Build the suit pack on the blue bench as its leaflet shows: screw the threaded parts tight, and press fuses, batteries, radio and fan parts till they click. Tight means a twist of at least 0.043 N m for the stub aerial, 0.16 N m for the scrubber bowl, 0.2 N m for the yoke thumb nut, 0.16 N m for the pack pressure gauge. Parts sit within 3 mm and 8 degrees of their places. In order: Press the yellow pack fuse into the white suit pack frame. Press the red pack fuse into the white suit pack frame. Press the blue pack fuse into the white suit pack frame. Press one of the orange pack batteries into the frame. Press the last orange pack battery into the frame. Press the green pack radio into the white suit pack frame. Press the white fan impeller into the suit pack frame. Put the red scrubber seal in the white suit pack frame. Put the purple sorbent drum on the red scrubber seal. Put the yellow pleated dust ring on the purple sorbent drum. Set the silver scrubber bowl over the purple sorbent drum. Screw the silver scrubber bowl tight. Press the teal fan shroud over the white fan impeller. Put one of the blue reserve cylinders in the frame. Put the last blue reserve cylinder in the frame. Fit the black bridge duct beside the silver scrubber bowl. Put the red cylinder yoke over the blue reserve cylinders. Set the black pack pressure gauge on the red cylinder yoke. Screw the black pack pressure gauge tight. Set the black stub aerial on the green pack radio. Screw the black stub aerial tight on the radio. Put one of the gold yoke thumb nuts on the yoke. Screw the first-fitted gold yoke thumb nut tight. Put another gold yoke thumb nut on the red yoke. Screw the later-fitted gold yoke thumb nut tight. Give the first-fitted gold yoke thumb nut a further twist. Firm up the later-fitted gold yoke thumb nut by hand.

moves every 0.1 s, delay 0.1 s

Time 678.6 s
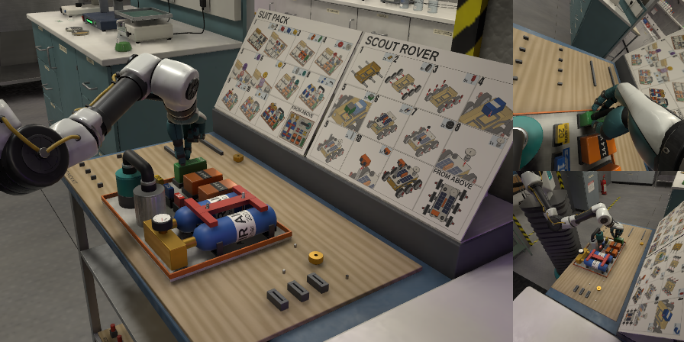C524 R459617526500600500500500600020t512528624i524564625m504563624r490540559l479540554e412582441

Rt502500501i499502501r500500504l500500502
Rr500500504l500500502
Rt500501500r500499503
R499495500r500500502l500500502
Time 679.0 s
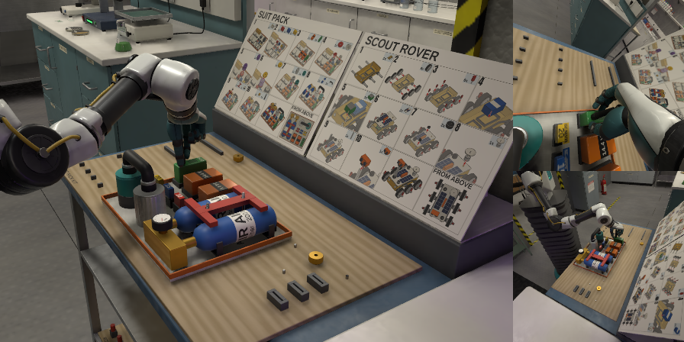C524 R459617526500600500500500600026t515526625i524567626m506567625r490540564l478539558e412582441

R499490500
R499482500
R499476500
R498473500
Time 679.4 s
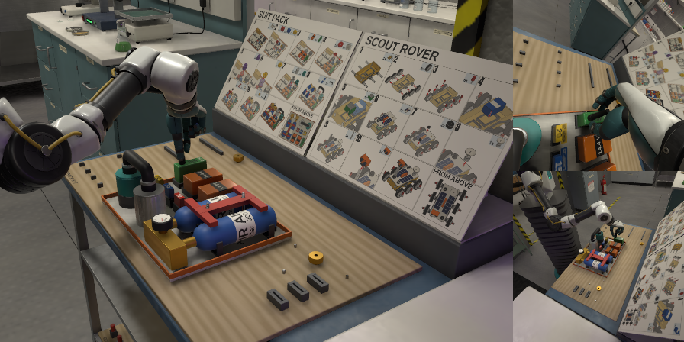C524 R459611526500600500500500600026t515526625i523567626m506567625r490540566l478539559e414580441

R498471500
R499470499
R499473499
R499483500
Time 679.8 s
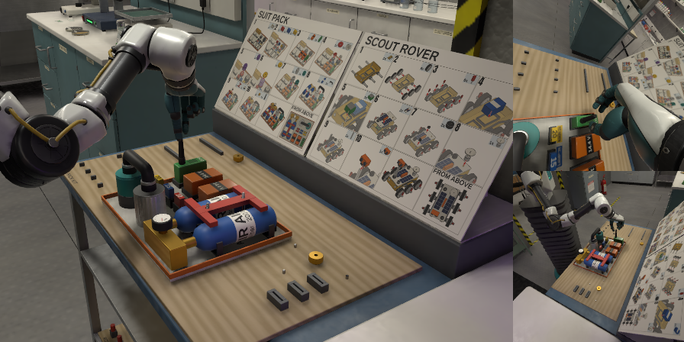C524 R459600526500600500500500600026t515526625i523567626m506567625r490540566l478539559e418577441

hold
R499498500
hold
R501497501t500506500i500494500m501495500
R510493508500498500500
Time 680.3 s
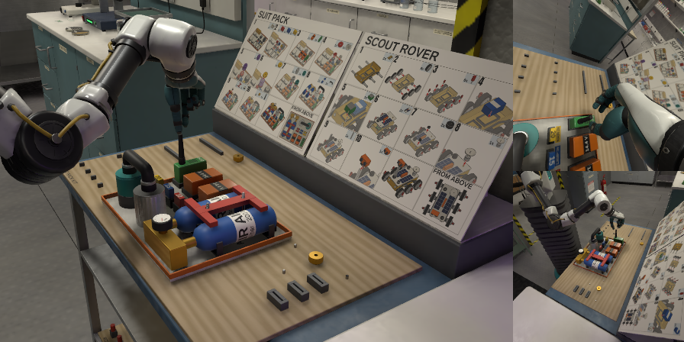C524 R459598526500600500500500600026t515526625i523567626m506567625r490540566l478539559e418577441

R517494513500497500500t500506500i500494500m500495500
R513512510500497500500t500505500i500494500m500494500
R506533504t500505500i500494500m500495500
R501543500500499499500t500505500i500493500m500494500
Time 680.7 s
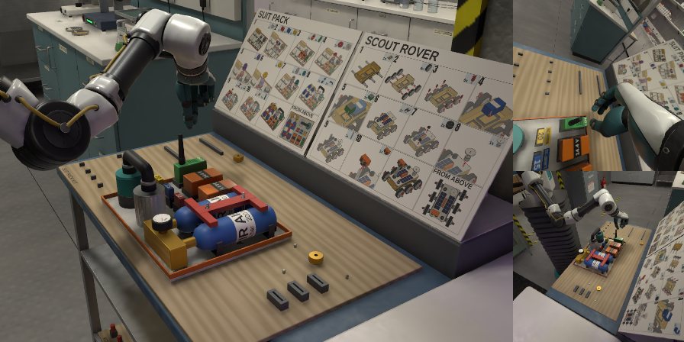C524 R465602530499600500496500600010t515534625i524559626m506560626r490540566l478539559e418576448

R498540499500499499500t500505500i500493500m500494500
R498523499t500505500m500494500
R498506500t500505500m500495500
R499498500t501507498i499495498m500496498
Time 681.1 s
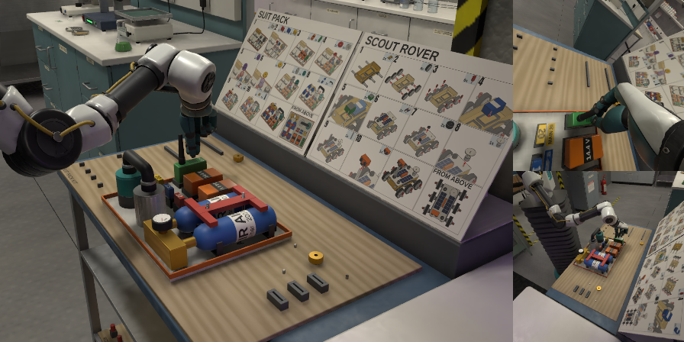C524 R465615530500600500495500600000t515539625i524552626m507553626r490540566l478539559e415578449

Rt502517493i498491496m499492495r500501498l501500499
Rt503524488i497488494m498488493r500500497l501500497
R499500499t503522490i497489495r500500497l501501497
R499504499t502512495i497494497m501494497r500500497
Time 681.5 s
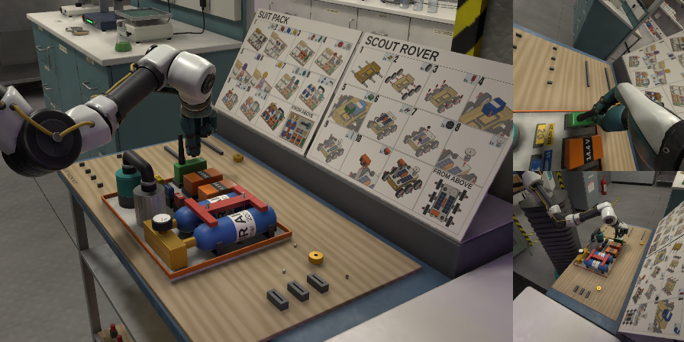C524 R465615530500600500495500600000t515544623i524549625m505549624r490540564l479539558e415578449

R498507500t500498501i499499500m503503502r500500497l501501498
R498508500t500496501i499500500r500500497l500500498
R499508500m501503502r500500497l500500498
R499510499t499497500r500501499
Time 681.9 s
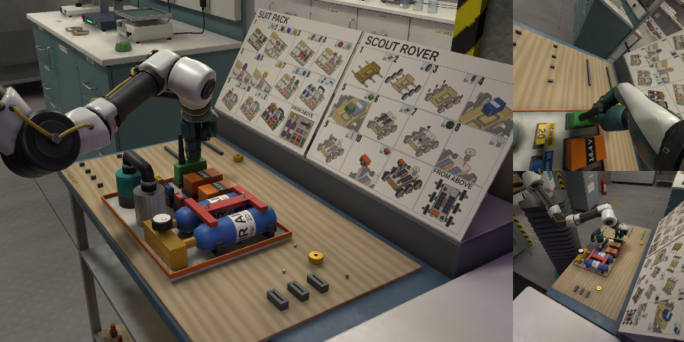C524 R465618531500600500495500600000t516547622i525551626m506547623r490540560l479540555e414579449

R499513498i500499500m500503501
Rt498498500l500500501
Rt498498500i501501500r499501501
Rt498498500m499504502
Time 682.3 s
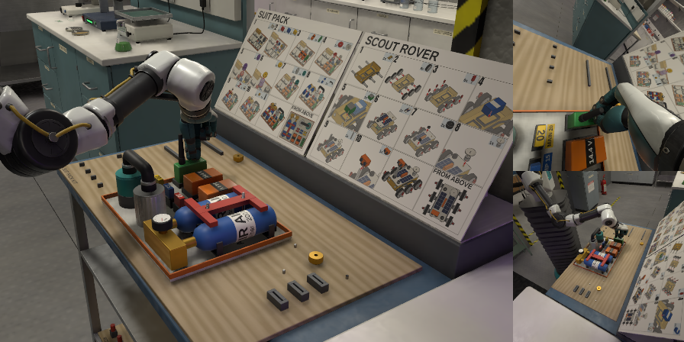C524 R465618531501600502495498600000t516545622i525549625m505546623r490541559l479540554e414578449

Rt498497500i501502501
R499508497t499497500
R499497497m499504502
R498485498
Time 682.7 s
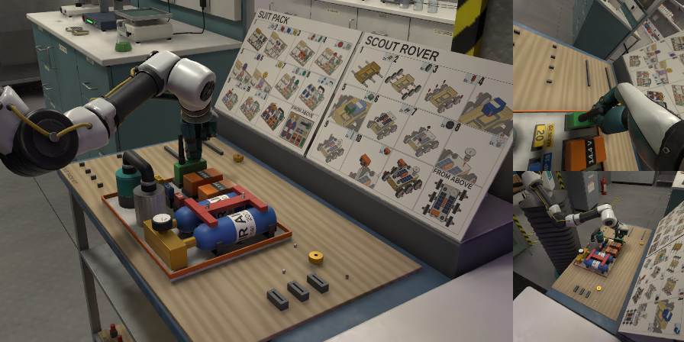C524 R465618531500600501495499600000t515545621i525550626m505547623r490542560l478540555e415578449

R498474500t499497501m500504502
R498468500
R497467500
R498473500t500511496i498494497m499495497r500500501
